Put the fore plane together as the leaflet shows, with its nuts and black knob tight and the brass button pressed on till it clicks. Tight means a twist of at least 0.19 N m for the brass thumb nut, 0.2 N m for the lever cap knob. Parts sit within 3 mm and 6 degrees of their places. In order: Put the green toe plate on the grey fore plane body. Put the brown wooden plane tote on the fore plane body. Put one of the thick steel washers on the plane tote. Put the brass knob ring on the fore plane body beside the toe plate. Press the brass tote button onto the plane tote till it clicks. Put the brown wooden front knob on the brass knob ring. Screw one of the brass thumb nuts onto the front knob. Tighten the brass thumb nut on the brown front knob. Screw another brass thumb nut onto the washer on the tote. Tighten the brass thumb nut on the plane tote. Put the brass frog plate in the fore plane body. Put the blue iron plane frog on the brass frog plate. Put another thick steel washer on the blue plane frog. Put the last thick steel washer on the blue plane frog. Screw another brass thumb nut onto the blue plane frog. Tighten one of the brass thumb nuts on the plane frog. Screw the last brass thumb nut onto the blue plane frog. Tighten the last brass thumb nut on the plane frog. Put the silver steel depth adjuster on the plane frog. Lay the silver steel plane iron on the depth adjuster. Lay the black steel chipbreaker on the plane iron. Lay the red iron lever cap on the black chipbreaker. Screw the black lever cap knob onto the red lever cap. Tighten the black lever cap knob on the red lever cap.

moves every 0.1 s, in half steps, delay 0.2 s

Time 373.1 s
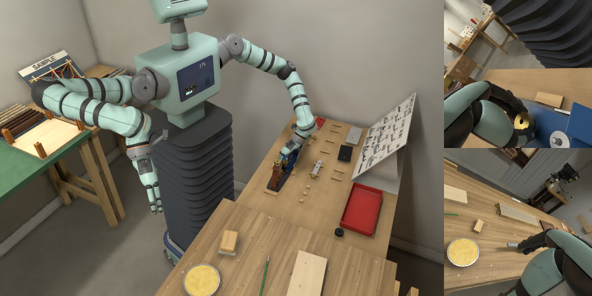C539 R449664404500600500528500404081t513490603i518589604m503590605e374612458 L563758537500600499593500536019t513477604i520445605m505446605e569679604

L501496502502586499500t501492498i499506498m500504498
L501496502502542499500t500499500i500501500m500501500
Lt500501500i500499500m500499500
L501498504500500500500t499501500i500499500m500498500
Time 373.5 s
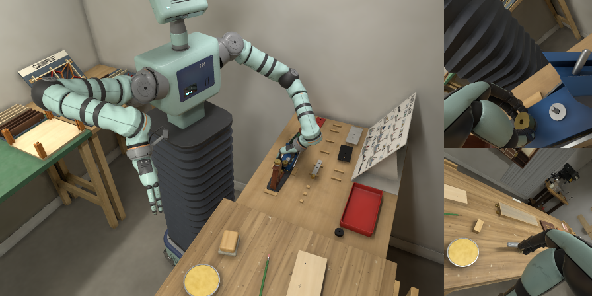C539 R449664404501600500528500404081t513490603i518589604m503590605e374612458 L563758537500600499597500477020t513477604i520445605m505445605e569680590

Lt500502500i500498500m500498500
Lt500502500i500497500m500497500
Lt500504500i500496500m500496500
Lt500503500m500496500
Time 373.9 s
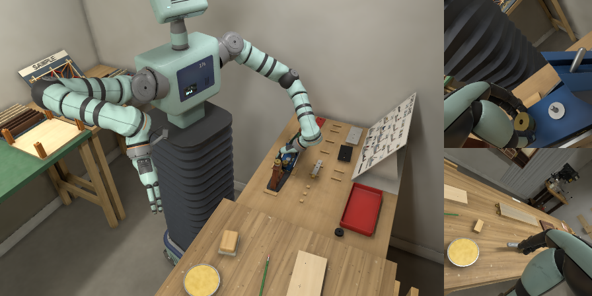C539 R449663404501600500528500404081t513490603i518589604m503590605e374612458 L563758537500600499597500477024t513479604i521442606m505443605e569680590

Lt500502500
L499498502500498500500m500499500
L499498502500496500500
L499496502500476500500
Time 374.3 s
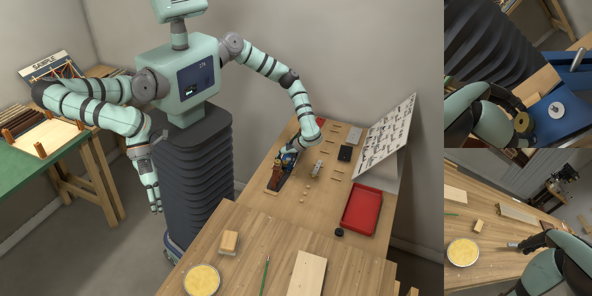C539 R449664404501600500528500404081t513490603i518589604m503590605e374612458 L563758537500600500598500478030t512482604i521439606m505439605e569680590

L499498502500436500500
L499498504498404499500
L501498504498394499500
L501498504498394501500e495490584
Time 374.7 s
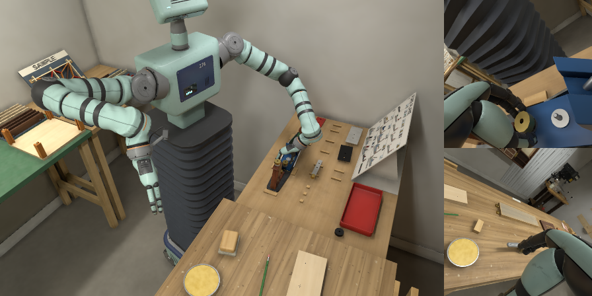C539 R449664404501600500528500404081t513490603i518589604m503590605e374612458 L563758537501600500595499531031t513482604i521439606m505439605e569680600

L499498502498392501500
L499496502498394499500
L499496502498402499500e491486554
L494496498498406501500e463528558
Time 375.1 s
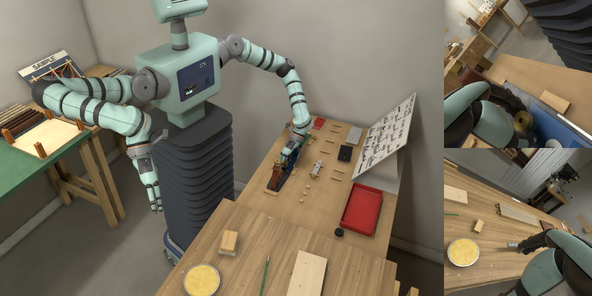C539 R449663404501600500528500404081t513490603i518589604m503590605e374612458 L564758538501600502544498590031t513482604i521439606m505439605e567677617

L490496497496402501500e415584565
L496496499496396499500e380612555
L503496503497392497500
L505498504499390496500
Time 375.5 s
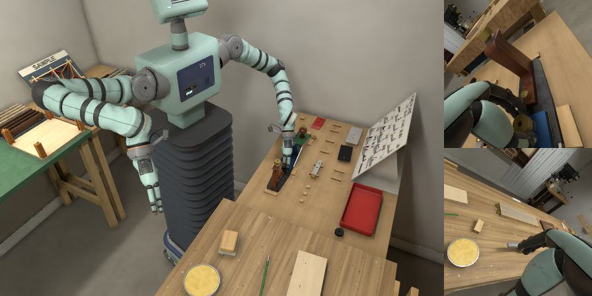C539 R449663404501600500528500404081t513490603i518589604m503590605e374612458 L562758537498600500471499596031t513482604i521439606m505439605e552690629

L503498503501388496500
L501496502501390498500t500497500i499504500m500503500
L501498502501390498500t500496500i499506500m500505500e363566405
L499500502503400497500t500496500i500506500m500505500e395542400
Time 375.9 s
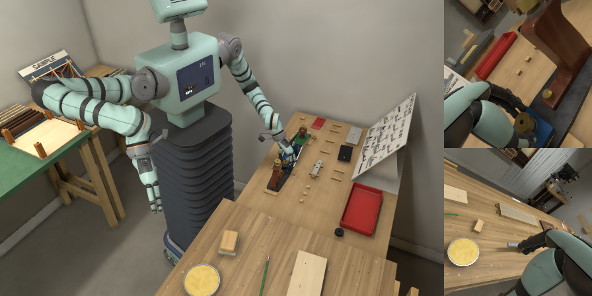C539 R449663404501600500528500404081t513490603i518589604m503590605e374612458 L563758537498600499410499543028t513481604i520441606m505440605e521712621

L498498501503438497500t500496500i500506500m500505500
L499496502501488496500t500501500i500506500m500505500
L501498502501546498500i500501499m500503500
L501498502501588498500t501493499i499504499m500502499e602462593
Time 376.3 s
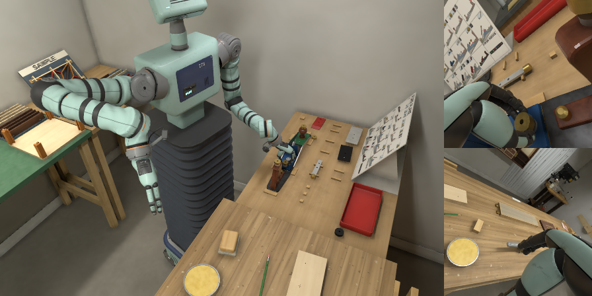C539 R448664404501600500528500404081t513490603i518589604m503590605e374612458 L563758537500600499400500510022t512479604i520445606m505445606e507717608

L499498502500606500500t501485497i499506498m500504498
L498498501499610502500t502481495i498510497m500507496
L498498501499610502500t501484495
L498498499499610502500t502483495i498513496m500509496
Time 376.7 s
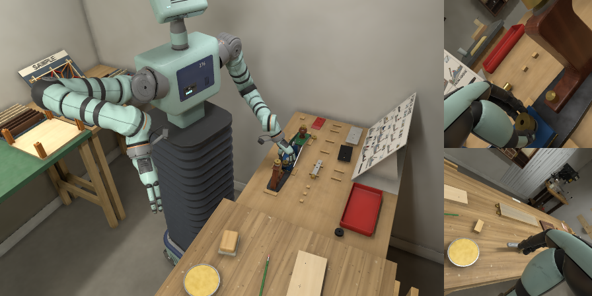C539 R449663405501600500528500404081t513490603i518589604m503590605e374612458 L563758537501600500442501581019t512477604i520445606m505446605e532705627

L498498501501606502500
L499496504501600504500t504483495i499511497m500509497
L503496505501594502500
L505498505500588500500
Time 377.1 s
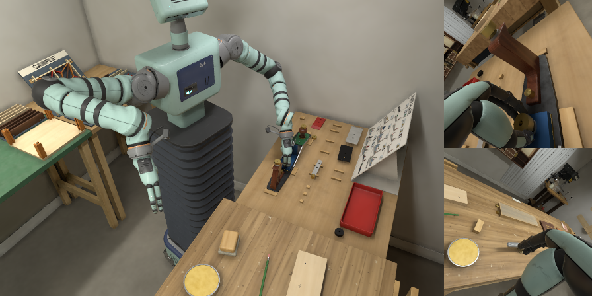C539 R449664404500600500528500404081t513490603i518589604m503590605e374612458 L563758537500600500517500599018t510477604i520447606m506446605e562681625

L503496505500594500500
L501496504499604502500
L501498504499608502500
L501498502501608502500
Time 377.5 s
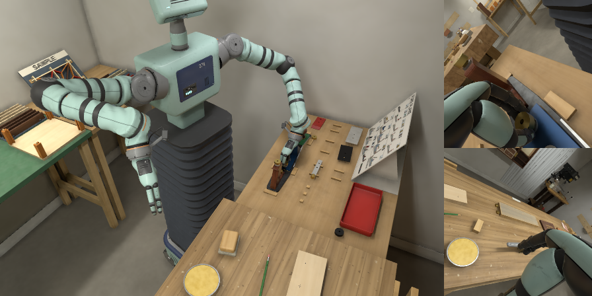C539 R448664404501600500528500404081t513490603i518589604m503590605e374612458 L563758537501600499579500562018t512477604i521445606m506446605e569677612

L501496502502610501500
L501496502501610498500
L501496502501584498500t502492498i499507498m500505498
L501498502t499500500i500501500m500501500
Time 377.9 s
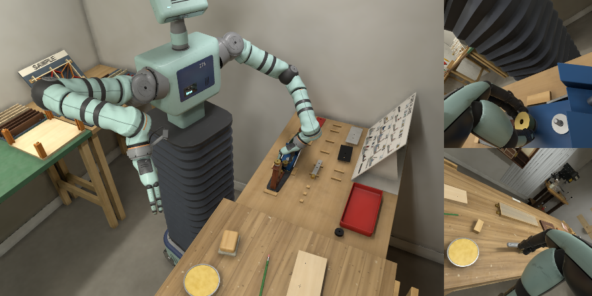C539 R449664404500600500528500404081t513490603i518589604m503590605e374612458 L563758537500600499600500493018t512477604i521445606m506446605e569679594

Lt500501500i500499500m500499500
Lt499501500i500498500m500498500
Lt500502500i500498500m500498500
Lt500503500i500497500m500497500
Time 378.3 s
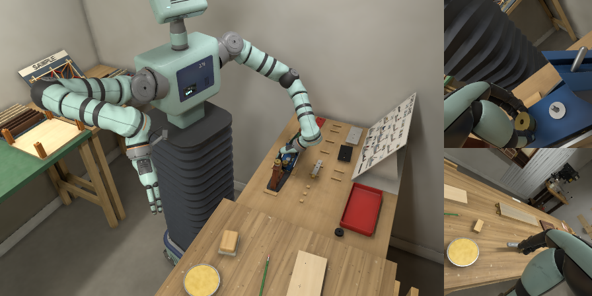C539 R449663404501600500528500404081t513490603i518589604m503590605e374612458 L563758537500600499597500478023t512479604i521443606m506444605e569679590

Lt500505500i499494499m500495500
Lt501503500i499496499m500495499
hold
Lm500499500
